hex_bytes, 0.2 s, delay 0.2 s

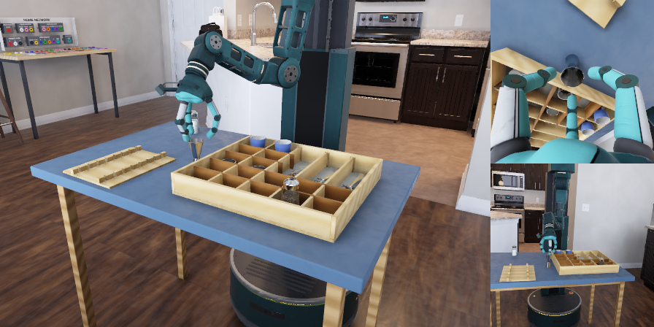R -136 305 1021, 0 100 0, 54 0 84, 59, tips 0 -37 152, 33 19 153, -33 19 152. Base. Camera 415, 0 36 93, 100 -1 0

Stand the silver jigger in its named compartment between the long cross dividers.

80580A8918008008009A6800800800800800800800800800800800800
